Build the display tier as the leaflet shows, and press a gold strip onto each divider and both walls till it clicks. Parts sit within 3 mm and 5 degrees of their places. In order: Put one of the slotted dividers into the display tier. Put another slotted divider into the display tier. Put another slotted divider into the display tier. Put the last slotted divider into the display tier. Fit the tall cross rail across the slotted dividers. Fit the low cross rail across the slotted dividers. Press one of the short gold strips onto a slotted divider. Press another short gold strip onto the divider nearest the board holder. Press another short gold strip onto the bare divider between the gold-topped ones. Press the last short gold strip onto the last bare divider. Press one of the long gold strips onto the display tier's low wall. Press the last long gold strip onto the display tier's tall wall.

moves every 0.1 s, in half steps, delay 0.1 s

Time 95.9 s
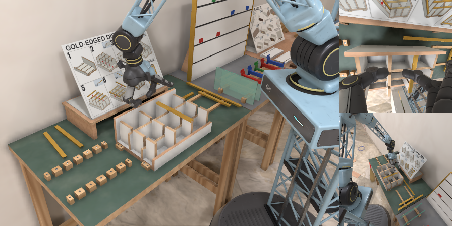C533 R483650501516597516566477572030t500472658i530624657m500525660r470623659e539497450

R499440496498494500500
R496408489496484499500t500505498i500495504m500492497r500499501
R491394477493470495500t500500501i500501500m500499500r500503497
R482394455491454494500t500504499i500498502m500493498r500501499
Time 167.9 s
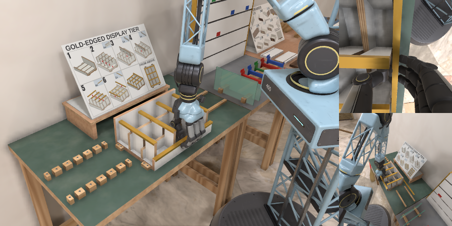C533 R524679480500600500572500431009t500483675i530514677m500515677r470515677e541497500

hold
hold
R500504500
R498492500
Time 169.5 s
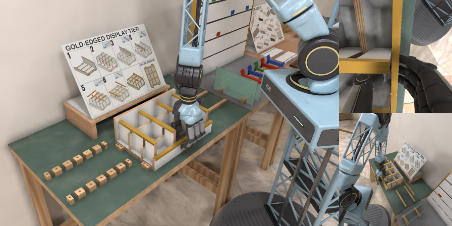C533 R524680480500600499572499431005t500484674i530512677m500513676r470513676e539498498

R500500500
R500490500
R500478500
R498478498
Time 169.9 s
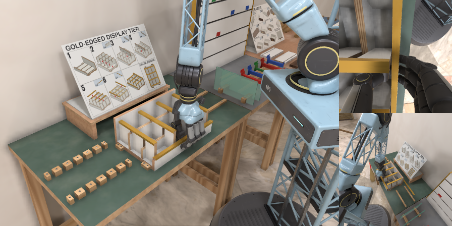C533 R524680480501600499572499431006t500484674i530513677m500513677r470514677e539498499

R497482495
R497492495
R497498495
R497504495
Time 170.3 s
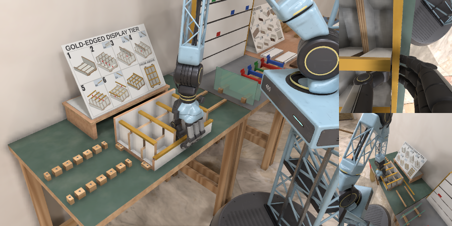C533 R524679480501600500572499431006t500485674i530513678m500514677r470515677e540498500

R497510495
hold
hold
hold
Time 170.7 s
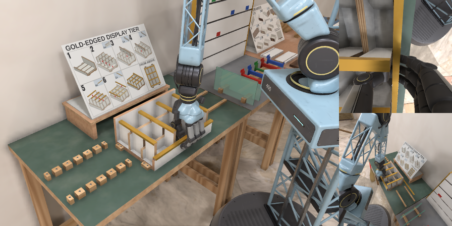C533 R524680480500600500572500431005t500486674i530513677m500514677r470514677e539498498

hold
R497496495
R497484495
R494484493
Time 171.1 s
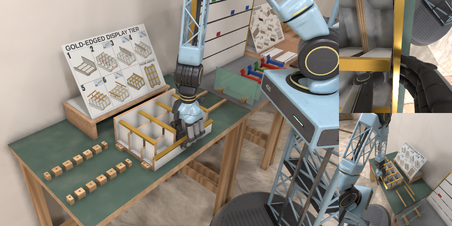C533 R524679480501600500572499431005t500485674i530513677m500514677r470515677e540498499

R492486490
R492492490
R492498490
R494504489
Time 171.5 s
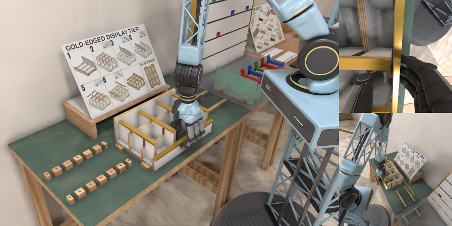C533 R524679480501600500572499431006t500486674i530514678m500514677r470515677e540498500

R494510489
hold
R492510490
hold
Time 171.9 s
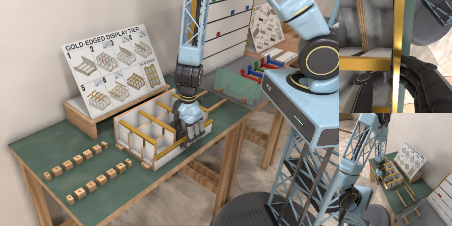C533 R524680480500600500572500431005t500486674i530513677m500514677r470515677e539498498

hold
R492500490t500519491i500490496m500490496r500490496
R492490490t500500501i500499500m500499500r500499500
R492488490t500499500i500501500m500501500r500501500
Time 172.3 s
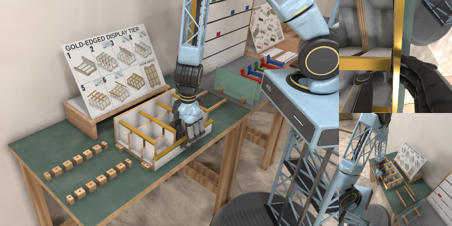C533 R524679480501600500572500431006t500485674i530514677m500515677r470515677e540498499

R494488491
Rt500500499r500501500
Ri500501500m500501500
Rt500498499i500504500m500504500r500504500
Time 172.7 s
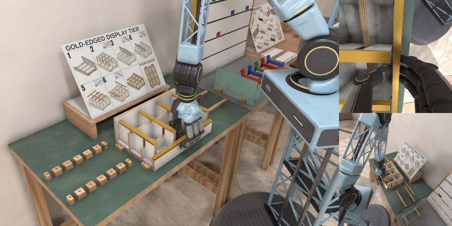C533 R522678478500600500572500431011t500482675i530515678m500516678r470516678e541497500

Rt500497499m500504500
hold
Rm500501500
Rm500501500
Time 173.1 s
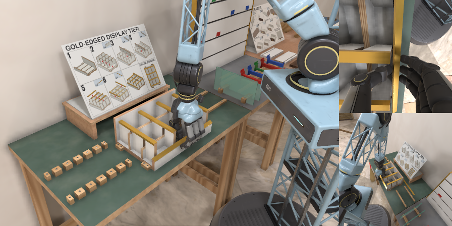C533 R523678479500600500572500431017t500480674i530519678m500520678r470520678e541497500

Rt500501501
hold
R500490500t500501500e501492506
R500474500e501476506
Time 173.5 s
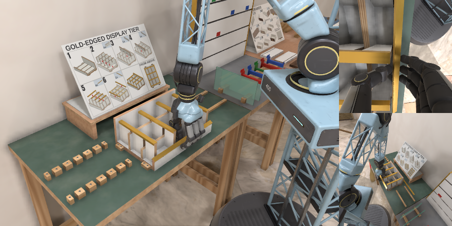C533 R523678479500600500572500431017t500480674i530519678m500520678r470520678e541497500

R500464502e500464502
R500466500t500499500i500501500e498466498
R500478500t500497501i500502500m500501500r500501500e498478498
hold
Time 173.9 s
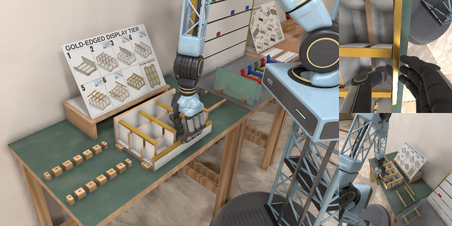C533 R523671479500600500572500431017t500480674i530520678m500520678r470520678e542490501

Rt500497501i500502500
Rt500497501m500501500r500501500
hold
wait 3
Re490498490
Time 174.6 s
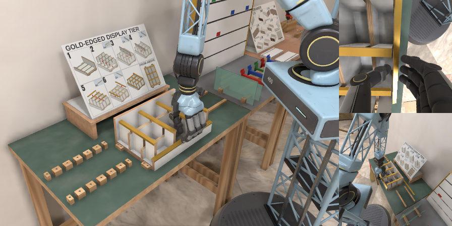C533 R523670479500600500572500431022t500476675i530522678m500522678r470522678e541489500

Re484496483
Re479494478
R500502500e479496476
Re478494472
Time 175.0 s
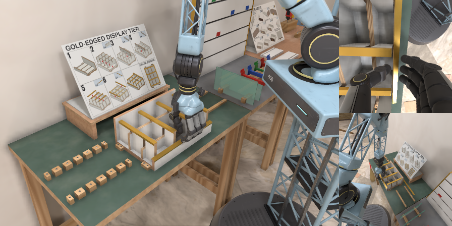C533 R523670479500600500572500431022t500476675i530522678m500522678r470522678e539488498

Re477494470
Re479494476
R502500500e482496492
Re488498509
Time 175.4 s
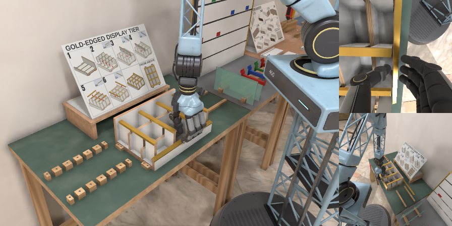C533 R523670479500600500572500431022t500476675i530522678m500522678r470522678e534487492

R500498500e490500519
Re492500520
Re497500515
Re500500508
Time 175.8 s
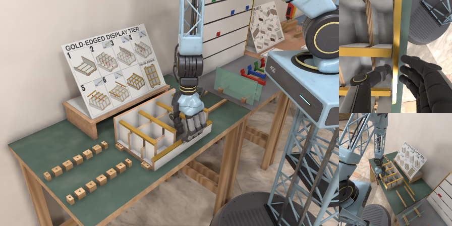C533 R523670479500600500572500431022t500476675i530522678m500522678r470522678e532487495

Re500500502
Re500498500
Re500500500
Re500500500
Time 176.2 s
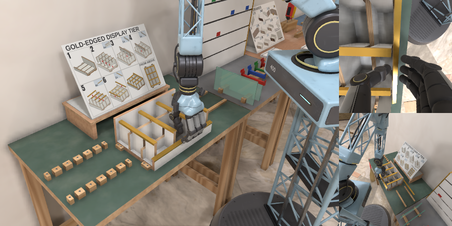C533 R523670479500600500572500431022t500476675i530522678m500522678r470522678e531487496

Re500500500
Re500500500
hold
R504488501507500505500
R507474503515498513500
R509480502523498520500
R508500500526498525500
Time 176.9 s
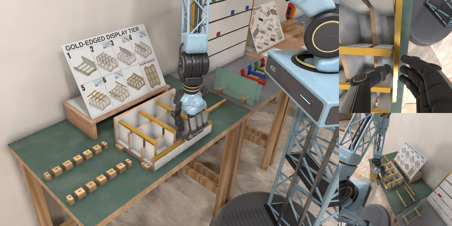C533 R523667479494600507572509432023t500476675i530522678m500522678r470522678e534486500

R503518497518498519500
R500524498508498509500
R502518500
R502508500500500502500
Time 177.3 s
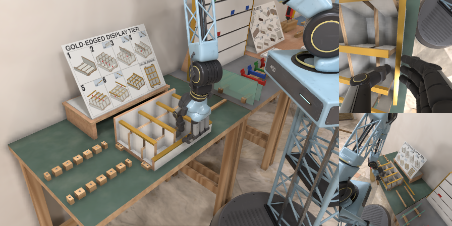C533 R524670479483597518571524434023t500476675i530522678m500522678r470522678e529494506

hold
hold
hold
R492510493
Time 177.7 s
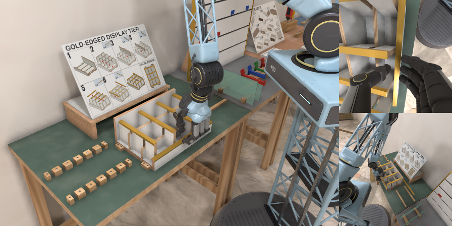C533 R524671479483597518571525434023t500476675i530522678m500522678r470522678e528496507

R488520490
R490524492
R497520497498500500500
R502514500
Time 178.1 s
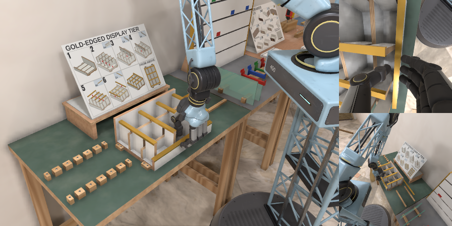C533 R522675478483597518571525434023t500476675i530522678m500522678r470522678e525499506

R502510500
hold
hold
hold
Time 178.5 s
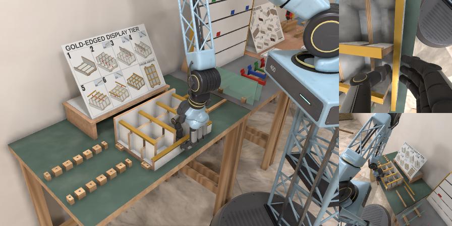C533 R522676478483597517571524434023t500476675i530522678m500522678r470522678e524502508

hold
Rt500501500i500499500m500499500r500499500
Rt500504500i500495500m500496500r500496500
hold
Ri500495500m500496500r500496500
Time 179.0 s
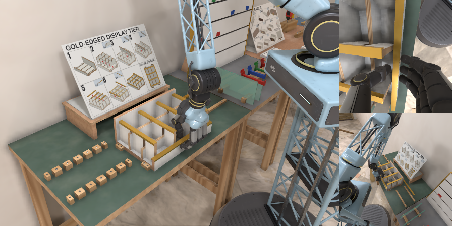C533 R522676478482597517571524434019t500478675i530520678m500520678r470520678e524502508

Rt500504500i500495500m500496500r500496500
Ri500501500m500496500r500495500
Rt500499500i500499500m500501500r500500499
R498500502t500513494i500491496m500493497r500493497
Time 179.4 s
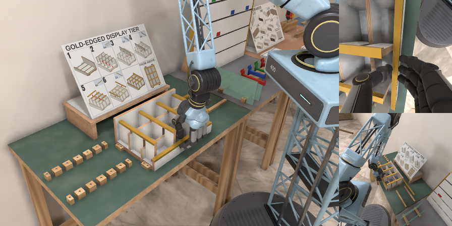C533 R522676478483597517571524434014t500480676i530518678m500517678r470517678e524502508

Rt500528485i500483493m500485493r500485493
Rt500537478i500478490m500478490r500479491
Rt500534480r500479491
Rt500529484
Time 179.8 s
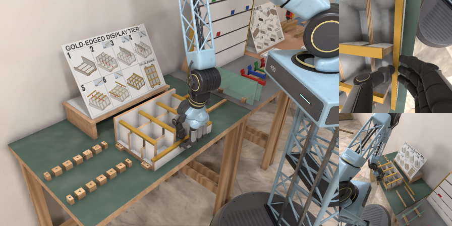C533 R523676478483597517571524434000t500492670i530514677m500514676r470514677e524502508

Rt500524486i500481492m500482493
Rt500525485
Rt500526484
R499504506
R502506508
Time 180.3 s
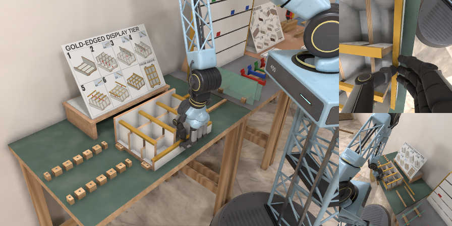C533 R523676478482597517571524434000t500492670i530514677m500514677r470514676e524502508

R502512508
R501520506i500480491m500481491r500481492
R499526506
R497532505
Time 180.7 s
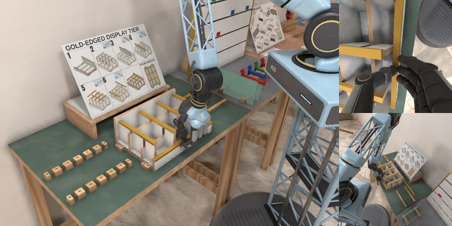C533 R523676478481597518571526434000t500492670i530514677m500514677r470514677e524502509

hold
hold
R497520505t500520490i500485494m500486494r500485494
R497510505t500507497i500495498m500495498r500495498
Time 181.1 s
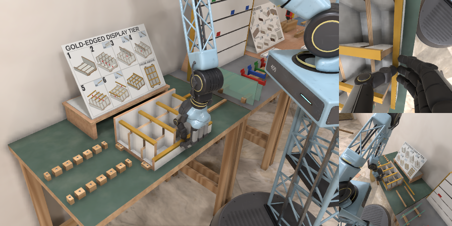C533 R523676478481597518571526434000t500492670i530514677m500514677r470514677e524503509

R497508505t500499500i500501500m500501500r500501500
R497506505
Rt500498500
Ri500500499m500500499r500500499
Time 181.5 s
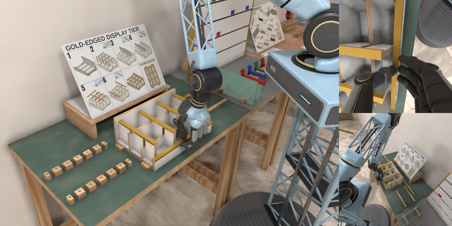C533 R523676478482597517571525434002t500491669i530516677m500516677r470516677e525502508

Rt500496501i500502500m500502500r500502500
Rt500495501r500503500
Rt500494502i500502500m500502500
hold
Rt500493503i500501500m500501500
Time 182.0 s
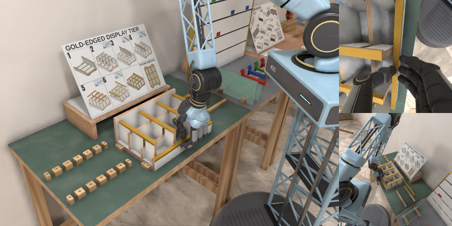C533 R523676478482597517571525434006t500490668i530519677m500518677r470519677e524502509

R498506500t500483506i500506501m500506501r500506501
R498510500t500474508i500509501m500509501r500509501
Rt500470508
R500506502t500482504m500506500
Rt500498501i500503500
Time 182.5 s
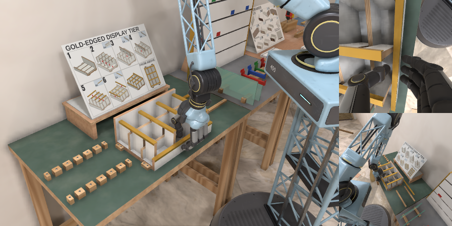C533 R523677479482597517571525434033t500470675i530526678m500526678r470526678e524503509

Rt500505500r500501500
Ri500501500
hold
R500498500
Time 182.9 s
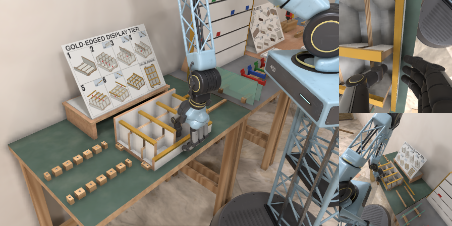C533 R523677479482597517571524434038t500467676i530528678m500529678r470528678e524503509

R500482500
R500466500
R502464500
R502472498
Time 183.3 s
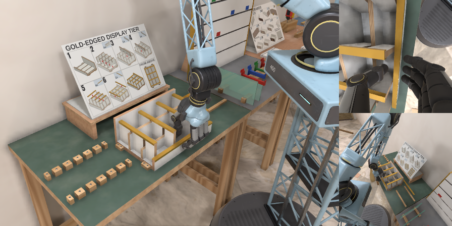C533 R523674479482597517571525434037t500469676i530528678m500529678r470528678e526499508

R498484500
R498494500
hold
hold
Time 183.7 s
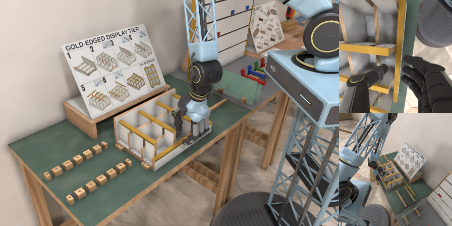C533 R523670479482597517571524434037t500469676i530528678m500529678r470528678e529494506

Ri500501500m500500501r500501500
Rt500492503i500513503m500509503r500513503
Rt500472506i500545503m500529506r500546504
Rt500452504i500577491m500548503r500577491
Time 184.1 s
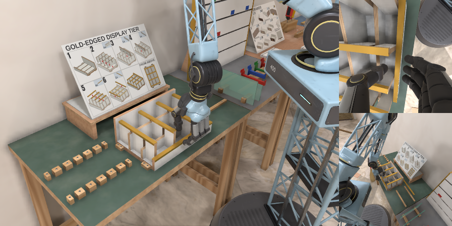C533 R523670479482597517571524434045t500465678i530535680m500533680r470535680e529494506

Rt500447497i500573482m500551497r500573482
Ri500547481m500536494
Rt500477493i500518489r500518489
Ri500514489r500514489
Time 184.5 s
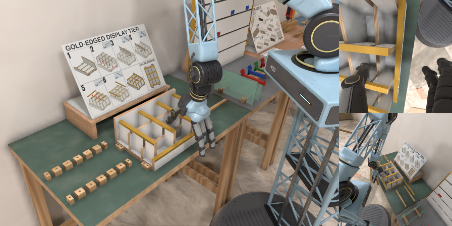C533 R523670479483597517571524434150t500414678i530613666m500587679r470613666e529494506

Rt500496498
hold
R500490500t500499500r500504497e498492498
R500474500e498476498
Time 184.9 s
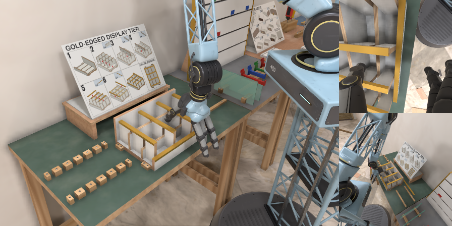C533 R523670479483597517571524434153t500408676i530623658m500590678r470623658e529494506

R500462500e498464500
R500462500e498464500
R500470500e498472500
Re500488500
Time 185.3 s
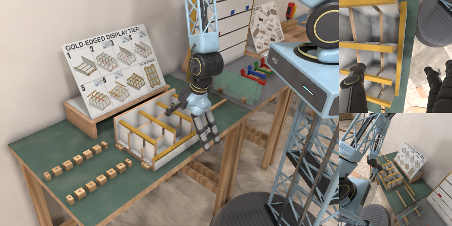C533 R523662479482597517571524434153t500407676i530624657m500590678r470625657e529487506

hold
hold
hold
hold
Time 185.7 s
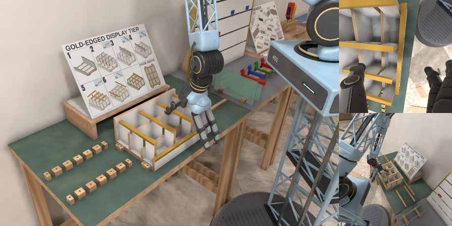C533 R523661479482597517571524434153t500407676i530624657m500590678r470625657e529486506

R502472508t500502500m500498500
R501448522498500500500t500506500m500494500
R504448558493500497500t500509500m500491500
R506466597487498495500t500510500m500490500
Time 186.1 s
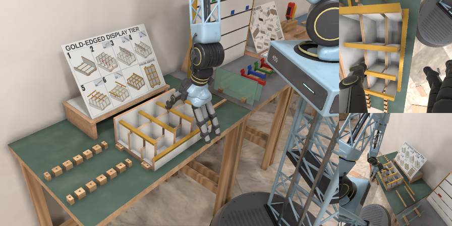C533 R523654482482597516571524434152t500411676i530624657m500586678r470625657e534479505

R503482622482498494500t500510500i500501500m500490500
R505492628480500492500t500509500m500490500
R506498625480500492500t500507499m500489499
R504502626480498494500t500506499m500489499
